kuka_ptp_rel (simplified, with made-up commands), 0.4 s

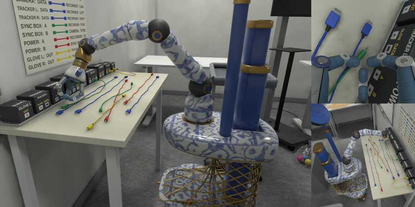R joints -38 36 -38 80 57 62 -20, 624 245 836, 23 49 -84, 96 0 26, 15, tips 0 -15 133, 14 8 133, -14 8 133. Torso joints 301. Base. Camera 74 1070 1156, 18 -92 -35, -98 -19 1

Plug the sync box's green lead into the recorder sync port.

PTP_REL {A1 0.48, A2 1.19, A3 1.51, A4 2.02, A5 1.64, A6 -2.80, A7 -2.14}
GRIP(15.8)
